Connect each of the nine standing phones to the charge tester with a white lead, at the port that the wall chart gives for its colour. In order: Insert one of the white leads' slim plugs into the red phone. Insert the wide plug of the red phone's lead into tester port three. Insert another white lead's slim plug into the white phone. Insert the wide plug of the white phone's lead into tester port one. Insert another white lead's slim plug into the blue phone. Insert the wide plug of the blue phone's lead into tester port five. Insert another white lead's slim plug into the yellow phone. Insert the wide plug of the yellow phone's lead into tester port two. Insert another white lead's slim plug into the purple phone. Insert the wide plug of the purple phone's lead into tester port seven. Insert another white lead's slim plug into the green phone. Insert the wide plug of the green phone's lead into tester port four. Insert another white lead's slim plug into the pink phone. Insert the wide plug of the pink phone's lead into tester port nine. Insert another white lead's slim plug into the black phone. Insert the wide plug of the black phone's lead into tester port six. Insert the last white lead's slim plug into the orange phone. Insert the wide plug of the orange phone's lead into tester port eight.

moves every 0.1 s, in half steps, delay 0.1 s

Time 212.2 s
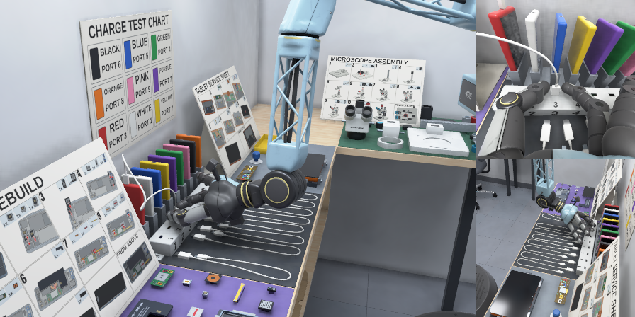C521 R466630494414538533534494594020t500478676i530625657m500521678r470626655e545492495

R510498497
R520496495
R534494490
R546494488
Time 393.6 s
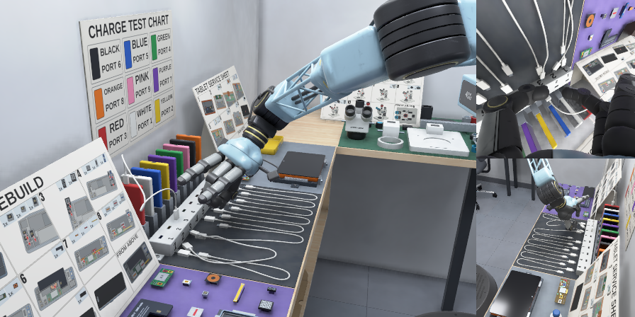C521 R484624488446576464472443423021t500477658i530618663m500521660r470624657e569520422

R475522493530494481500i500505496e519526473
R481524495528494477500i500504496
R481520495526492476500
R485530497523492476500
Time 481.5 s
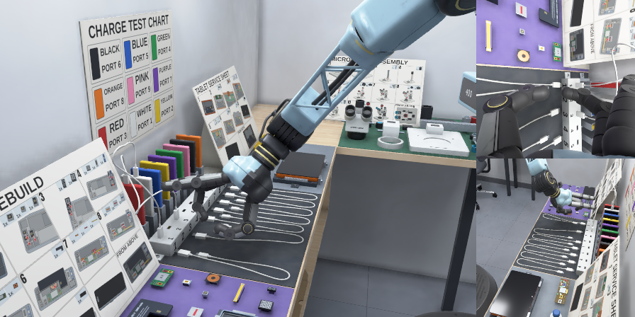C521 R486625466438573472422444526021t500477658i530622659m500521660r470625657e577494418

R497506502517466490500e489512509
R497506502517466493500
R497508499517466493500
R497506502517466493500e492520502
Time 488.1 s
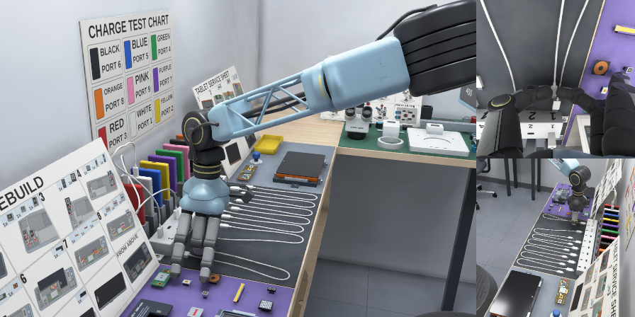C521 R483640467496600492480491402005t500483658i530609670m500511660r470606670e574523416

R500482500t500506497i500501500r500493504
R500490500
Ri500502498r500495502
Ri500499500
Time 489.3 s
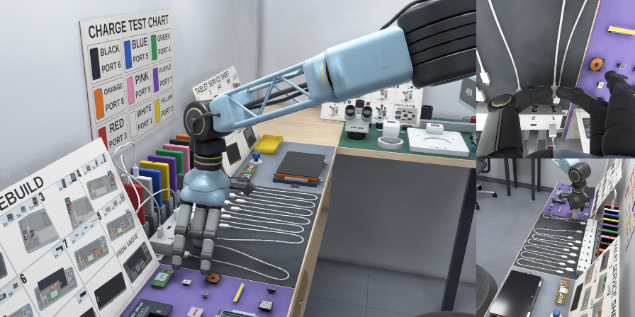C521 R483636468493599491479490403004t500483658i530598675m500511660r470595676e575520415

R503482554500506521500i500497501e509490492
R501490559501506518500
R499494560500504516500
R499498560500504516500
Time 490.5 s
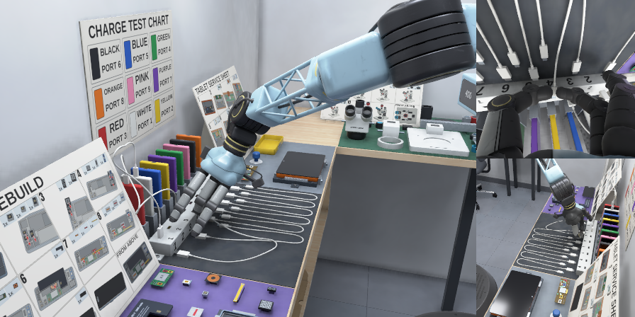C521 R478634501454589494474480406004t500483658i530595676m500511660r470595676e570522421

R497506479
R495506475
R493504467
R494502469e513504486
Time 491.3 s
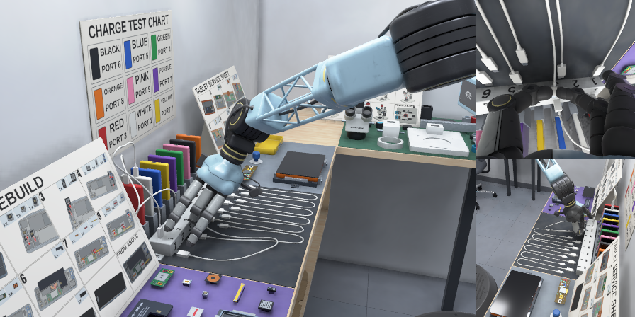C521 R476636493454588494474480406004t500483658i530595676m500511660r470595676e573523417

R500500500
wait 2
R498504501
R498508501
hold
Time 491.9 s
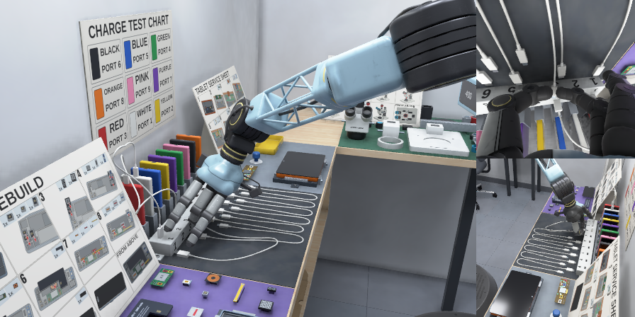C521 R476636493454588494474480406004t500483658i530595676m500511660r470595676e573523417

hold
hold
Rt500503498m500496498
Rt500500499m500499500
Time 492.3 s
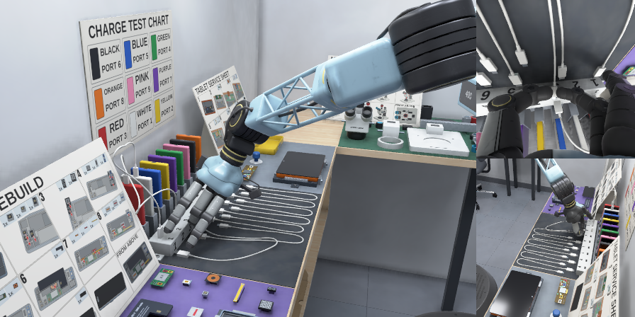C521 R476637493454588494474480406004t500483658i530595676m500511660r470595676e573523417

Rt500499500m500501500
hold
Rt500498501m500502500
Rt500498500i500502499m500503500r500502499
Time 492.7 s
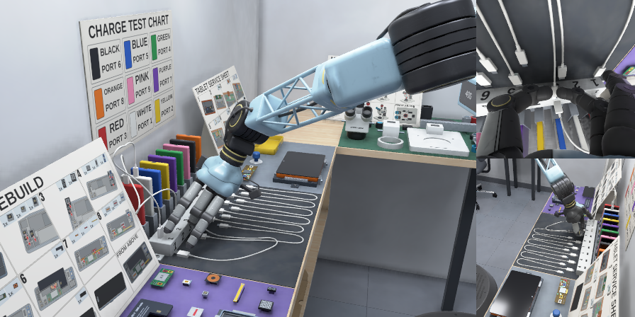C521 R476637493454588494474480406005t500483658i530595676m500511660r470595676e573523417

Rt500495500i500515492m500507500r500515492
Rt500492500i500520489m500509500r500517491
Rt500494500i500520488m500508500r500516490
Rt500497500i500516489r500515489
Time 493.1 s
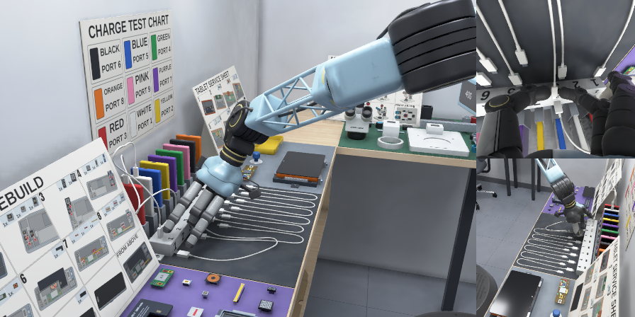C521 R476637493454588494474480406015t500479658i530607670m500517660r470606670e573523417

Ri500510492r500513490
Ri500507494r500509494
Rr500505496
Ri500502498r500502498
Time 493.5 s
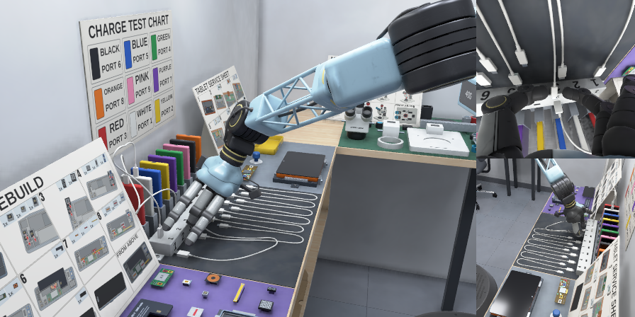C521 R476637493454588494474480406023t500475658i530622659m500522661r470622659e573523417

hold
hold
R503496501
R505488502
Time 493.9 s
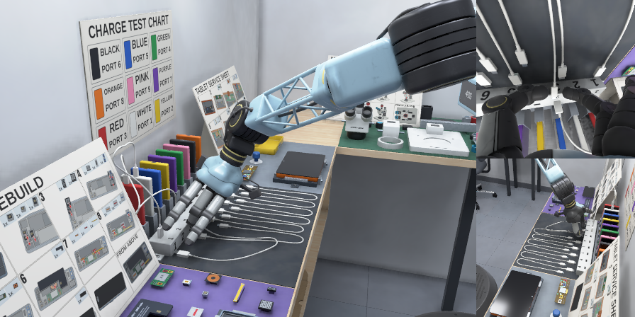C521 R476637493454588494474480406023t500475658i530624657m500522661r470624657e573523417

R513474502
R520462503
R517468502
R510484501
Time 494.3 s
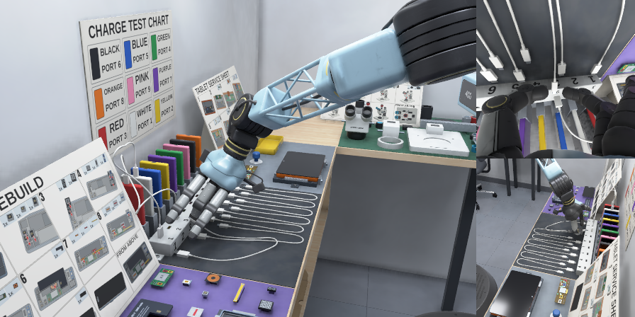C521 R479632494453588494474480406023t500475658i530624657m500522661r470624657e574519416

hold
hold
hold
hold
R492518498e497520502
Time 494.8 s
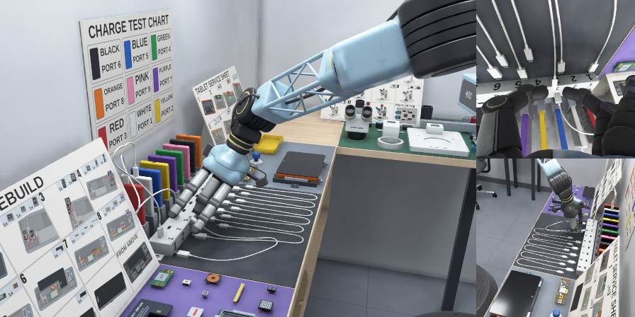C521 R480630494453588494474480406023t500475658i530624657m500522661r470624657e575517416

R485534497e491532508
R485536497e492526507
R488522500e494516506
R493512499e494514506
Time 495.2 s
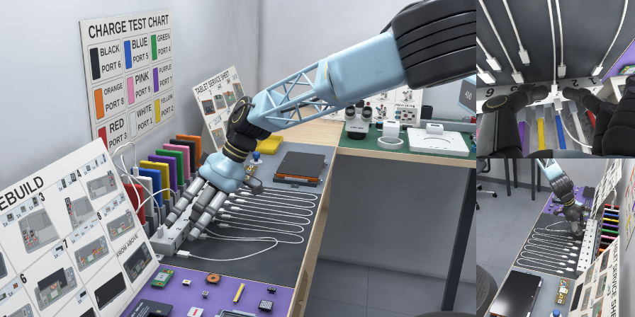C521 R477635493454588494474480406023t500475658i530624657m500522661r470624657e574522417

R494508501
R498506501
hold
hold
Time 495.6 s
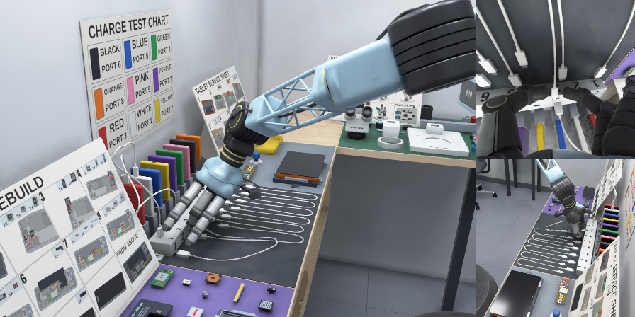C521 R476638493454588494474480406023t500475658i530624657m500522661r470624657e573524417

hold
Rt500502500m500498500
Rt500505500m500494500
Rt500505500
Rt500504500m500494500
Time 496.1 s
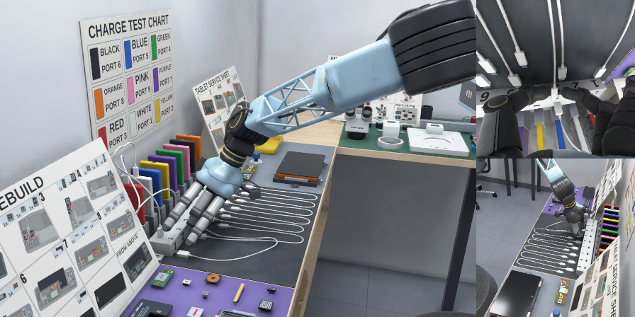C521 R476637493454588494474480406018t500478658i530624657m500519661r470624657e573524417

Rt500504500m500494500
Rm500494500
Rt500504500m500494500
Rt500504499m500494499
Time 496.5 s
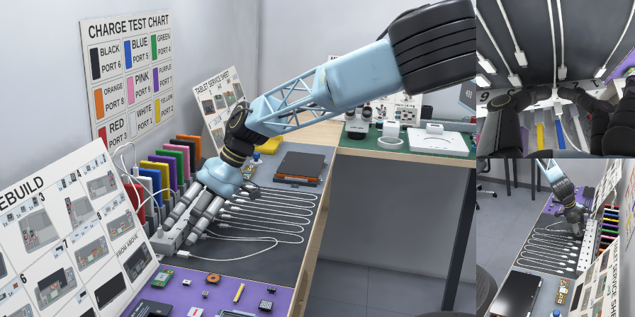C521 R476637493454588494474480406007t500482658i530624657m500512661r470624657e573524417

Rt500500499m500498498
Rt500502498i500496503m500496497r500497503
Ri500493506m500496496r500495505
Rt500504498i500492506m500494497r500493506
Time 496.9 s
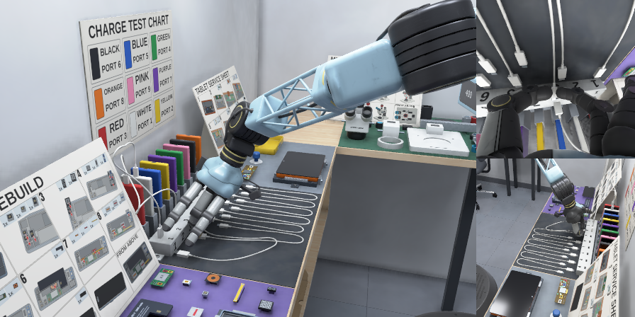C521 R476637493454588494474480406005t500482658i530622659m500511660r470623658e573524417

Rt500505498i500492506m500493497r500492506
Rt500505497i500492506r500492506
Ri500492505m500492496r500492506
Rt500505497i500492505r500492505
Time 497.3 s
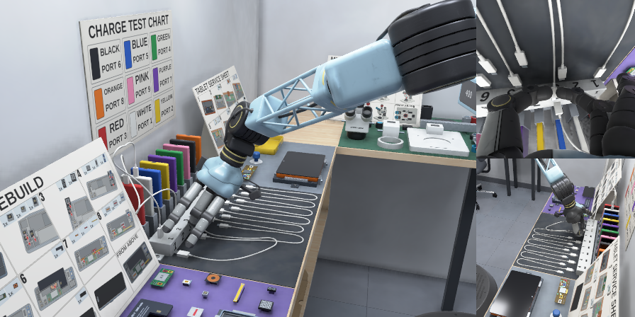C521 R476637493454588494474480406005t500483658i530613666m500510660r470614665e573524417

Ri500492505r500492505
Ri500492505r500492505
Ri500492505r500492505
R504500500i500491504r500492504
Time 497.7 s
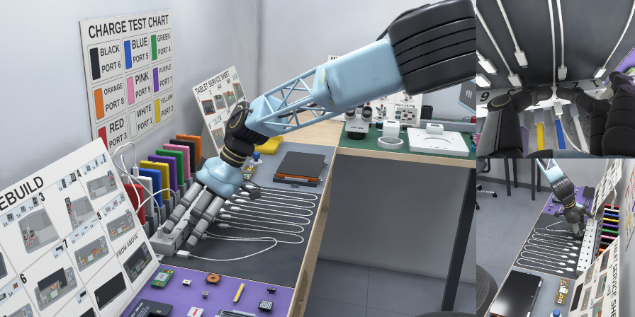C521 R476637493454588494474480406005t500483658i530603672m500511660r470605672e573524417

R511502499
Ri500495502r500496502
Rr500496502
R498502501
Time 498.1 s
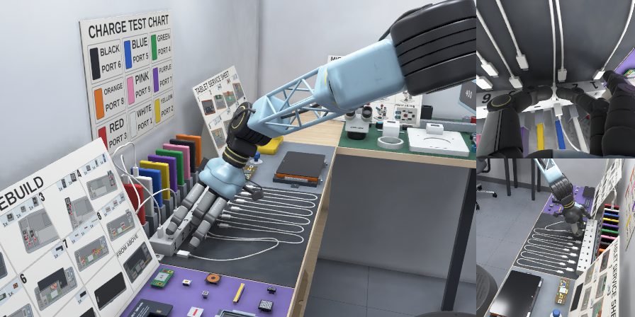C521 R478638493453588494474480406005t500483658i530595675m500510660r470598675e574524417

R497504502
hold
hold
R500500500
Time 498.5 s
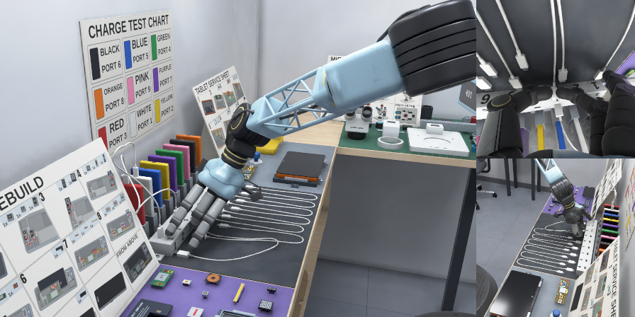C521 R477638493454588494474480406005t500483658i530595676m500510660r470595677e573524417

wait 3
Rt500503499m500496498
Rt500499500m500499500
Rm500501500
hold
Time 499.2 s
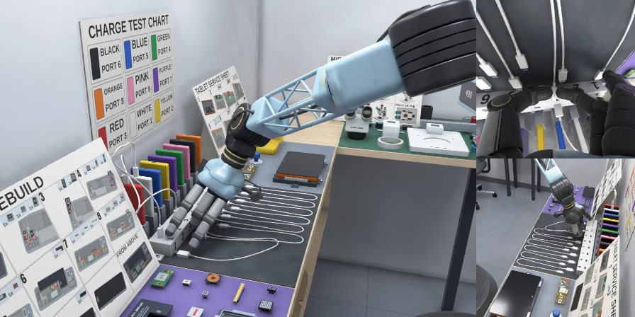C521 R477638493454588494474480406005t500482658i530595676m500510660r470595677e573524417

Rt500498500m500502500
Rt500498500m500502500
Rt500495500i500502499m500506500r500502499
Rt500492500i500514493m500510500r500516491
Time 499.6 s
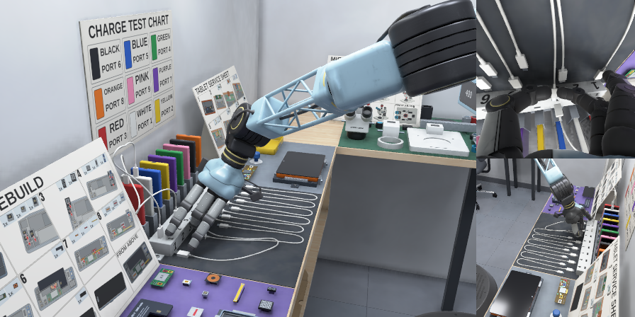C521 R477638493454588494474480406008t500481658i530595676m500512660r470595677e573524417

Rt500494500i500520489r500519489
Rt500497500r500519488
Rt500500499i500516489r500515489
Rt500501500i500512491r500512491
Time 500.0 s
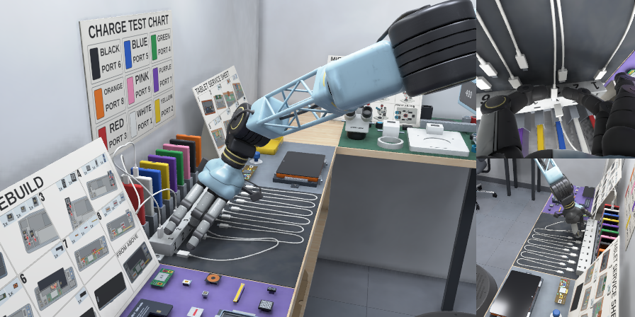C521 R477638493454588494474480406023t500475658i530613666m500521660r470614665e573524417

Rt500501500i500509493
Ri500504496r500504496
R503494501i500502498
R507486501r500501499
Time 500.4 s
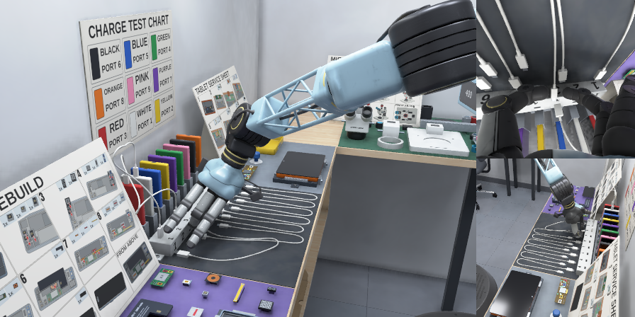C521 R477638493454588494474480406023t500476658i530623659m500522661r470623659e573524417

R513476502i500504496r500505496
R520464503r500505496e512478489
R517466502
R510482501
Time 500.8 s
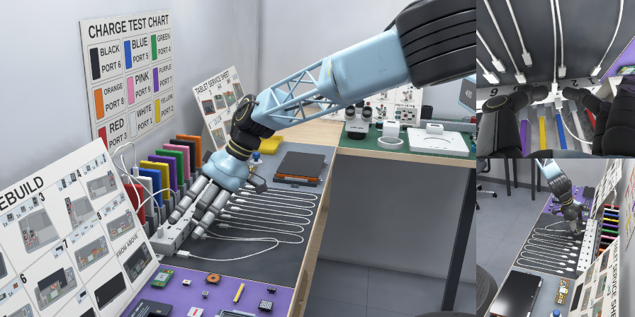C521 R480632493453588494474480406023t500476658i530622660m500522661r470625657e575520416

hold
hold
Ri500505496
hold
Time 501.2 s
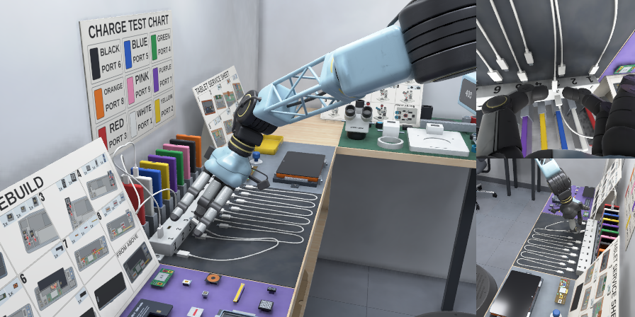C521 R481631493453588494474480406023t500476658i530622660m500522661r470623658e575519415

Ri500503497
hold
R500500500
Rt500498503m500503502
Rt500484514m500517513
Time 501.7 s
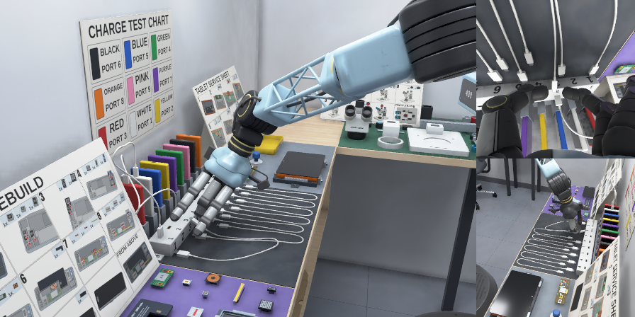C521 R481631493454588494474480406023t500476658i530625656m500522661r470623658e575519415

Rt500462521m500542520
Rt500445517m500556516
Rt500447506m500550505
Rt500467499
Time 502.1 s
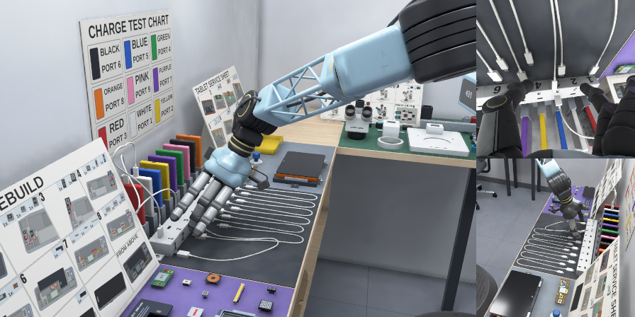C521 R481631493454588494474480406111t500435680i530625656m500569681r470623658e575519415

Rt500481496m500514497
hold
hold
R501500502498500501500t500502499m500497499
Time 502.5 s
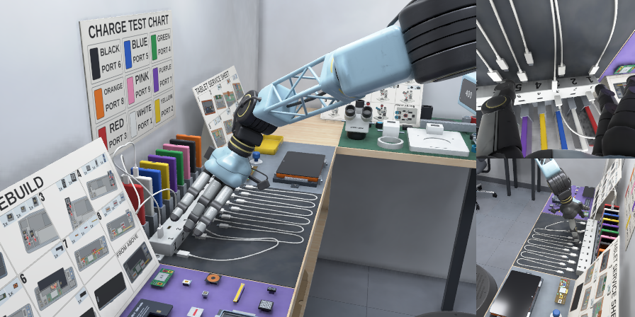C521 R481631493454588494474480406152t500408677i530625656m500590678r470623658e575519415

Rt500506500m500493500
R499498503497498502500t500509500m500490500
Rt500510499m500490500
R501498502496498500500t500509499m500489499
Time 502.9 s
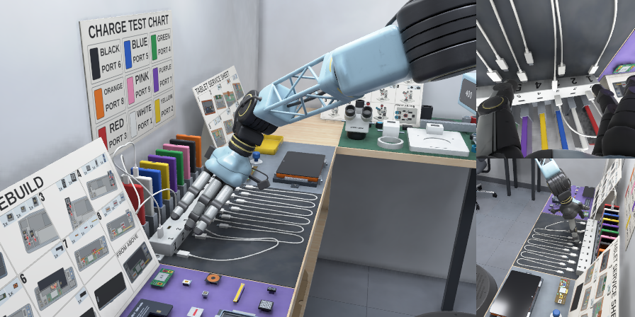C521 R481631494453588492475478406143t500415677i530625656m500581679r470623658e575519416

R501498502t500508499m500489499
R500500504498500501500t500507500m500489500
R500500504498500501500t500507500m500490500
R502500503497498502500t500507500m500489500
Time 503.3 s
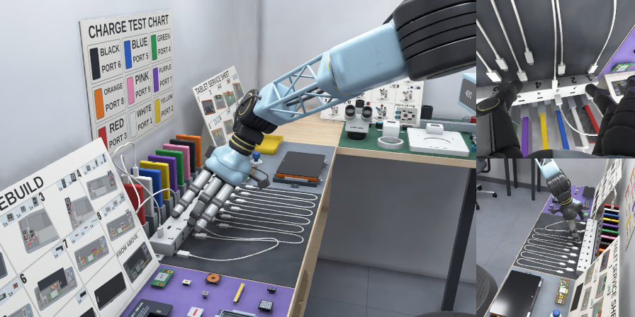C521 R481631494452587490476476406120t500425676i530625656m500568678r470623658e574518417

R501498502497498502500t500507500m500489500
R501498502t500508499m500488500
R501498502498498501500t500508499m500488500
R499498503496498500500t500509500m500488500
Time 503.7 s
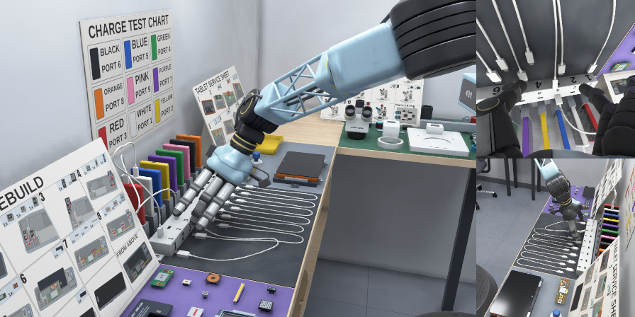C521 R481631494452587488477474406098t500433676i530625656m500554678r470623658e573518418

R499500503t500509500m500488500
R501500502497500502500t500510500m500488500
R501500502497498502500t500510500m500488500
R500498504t500509500m500488500
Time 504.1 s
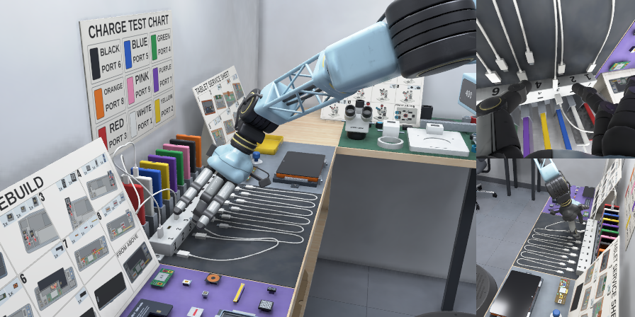C521 R481631495451586485478472407074t500443676i530625656m500540678r470623658e572518419

R500498504498500501500t500509500m500488500
R501498502497500502500t500510500m500488500
Rt500512500m500488500
R499500503497498499500t500512500m500495500
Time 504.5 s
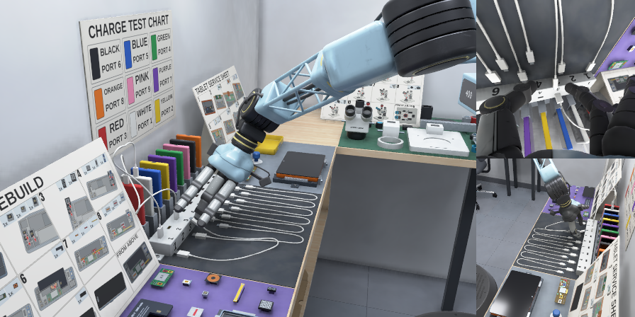C521 R481630495450585483479470407050t500453676i530625656m500526678r470623658e571517420

R501500502496498500500t500512500m500495500
Rt500512500m500497500
R501498502498498501500t500512500
R501498502498498501500t500512500
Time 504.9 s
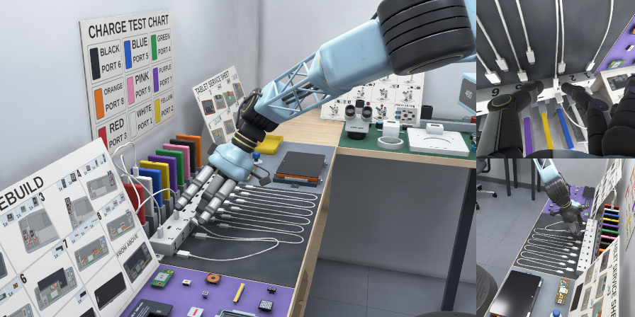C521 R481630496450585481480468408030t500467676i530625656m500520678r470623658e569517422

Rt500502499i500499501m500496499r500501499
Rt500509497i500495505m500484494r500499501
Rt500502500i500500501m500500501r500501499
Rt500503501m500504502r500502498
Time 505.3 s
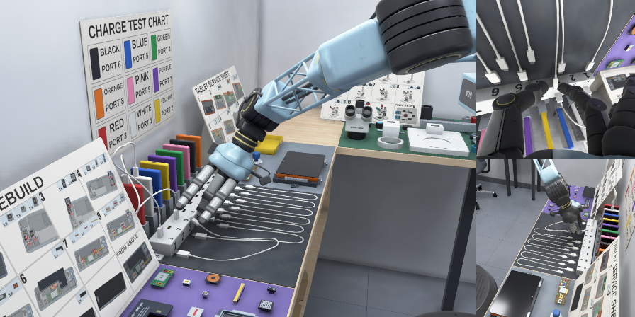C521 R481630496450584480480467408013t500475675i530623658m500512675r470623659e569517423

R501502502492498502500t500502501
R500504504487494505500m500504501e480506525
R500506509483494507500t500502500r500503497
R501506506482492505500
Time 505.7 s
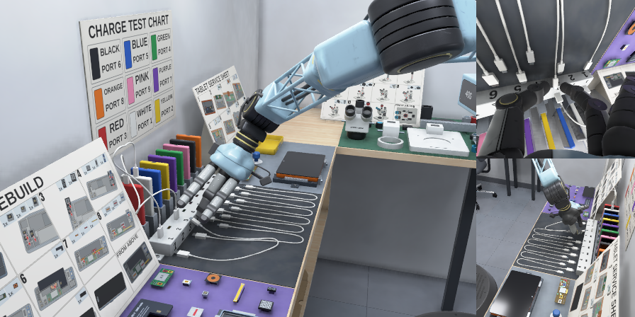C521 R481631496449582474484461409018t500478676i530623658m500519678r470622659e567517425

R501504506482492505500
R501506506482492505500
R503506505483492507500e473514541
R501504506483492507500
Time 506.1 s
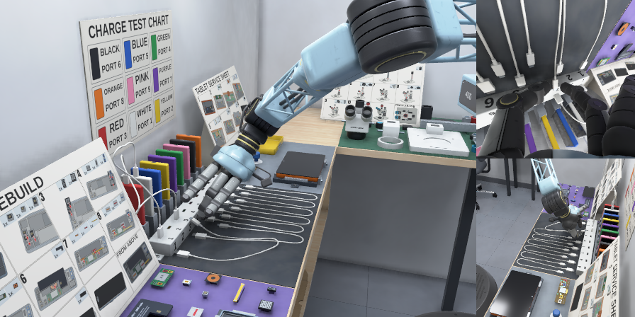C521 R481632497447575461490449414017t500479676i530623658m500519678r470622659e561518434

R501506506482494505500
R501506506482494505500
R501506506482492505500
R501506506482492505500
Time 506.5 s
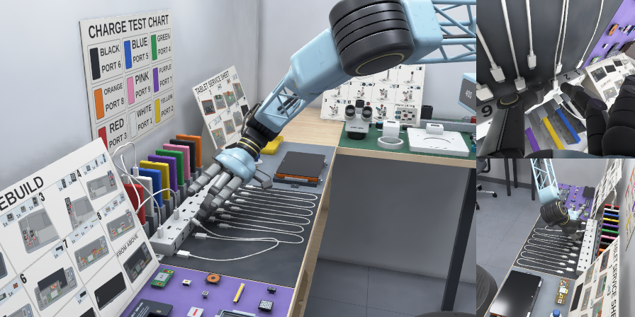C521 R482633498446568450497439421017t500479676i530623658m500519678r470622659e555521442

hold
R501500502497498502500
hold
hold
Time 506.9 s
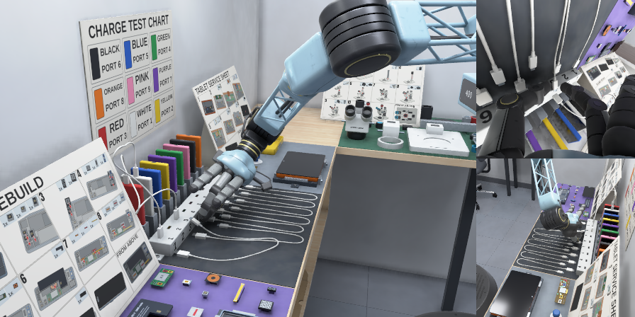C521 R482633498446563444501434425017t500479676i530623658m500519678r470622659e552523449

hold
hold
Rt500505500
hold
hold
